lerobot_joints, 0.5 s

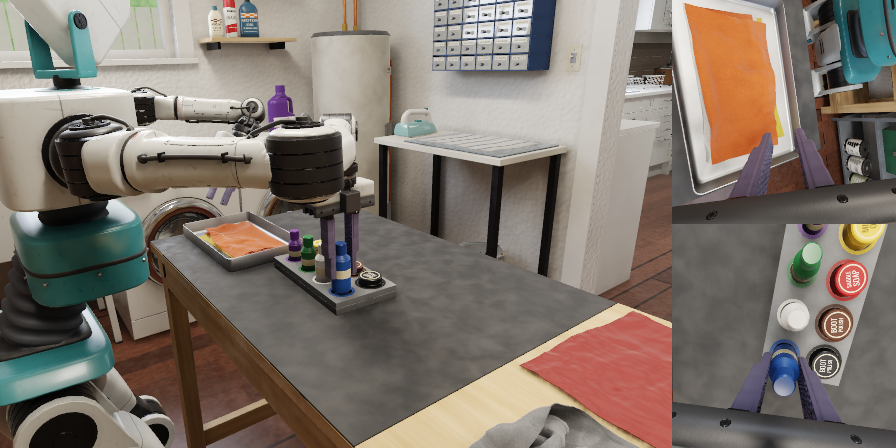R joints 95 61 -95 111 -88 89 -38, 427 -289 73, 0 0 -100, 100 -5 0, 36. L joints 94 39 -98 74 -60 109 -52, 420 236 108, -55 -11 -83, -83 4 55, 32. Torso joints 321. Base. Camera -97 -976 448, 57 76 -31, 79 -61 -3
{"right_j1.pos": 94.6, "right_j2.pos": 61.2, "right_j3.pos": -94.6, "right_j4.pos": 110.6, "right_j5.pos": -88.2, "right_j6.pos": 88.7, "right_j7.pos": -37.8, "right_grip.pos": 28, "left_j1.pos": 94.1, "left_j2.pos": 38.5, "left_j3.pos": -97.8, "left_j4.pos": 73.5, "left_j5.pos": -59.9, "left_j6.pos": 109.1, "left_j7.pos": -52.0, "left_grip.pos": 25, "t1.pos": 321.5, "forward.pos": 0.0, "left.pos": 0.0, "turn_left.pos": 0.0}

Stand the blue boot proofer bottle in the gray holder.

{"right_j1.pos": 93.5, "right_j2.pos": 61.2, "right_j3.pos": -95.0, "right_j4.pos": 110.6, "right_j5.pos": -89.1, "right_j6.pos": 87.7, "right_j7.pos": -37.8, "right_grip.pos": 26, "left_j1.pos": 94.1, "left_j2.pos": 38.5, "left_j3.pos": -97.8, "left_j4.pos": 73.6, "left_j5.pos": -59.9, "left_j6.pos": 109.1, "left_j7.pos": -52.0, "left_grip.pos": 25, "t1.pos": 321.5, "forward.pos": -0.1, "left.pos": 0.0, "turn_left.pos": 0.0}
